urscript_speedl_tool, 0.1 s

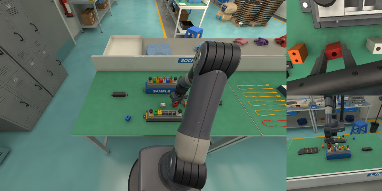R 244 681 459, 0 100 -1, -97 0 -23, 33. Base. Head 0 52. Camera 713, 0 78 62, 100 0 0

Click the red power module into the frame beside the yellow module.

speedl(in_tool([-0.001, 0.006, -0.051, 0.00, 0.00, 0.00]), a=5)
rq_move(255)
set_base([0.000, 0.000, 0.00])
set_head([0.00, 0.00])
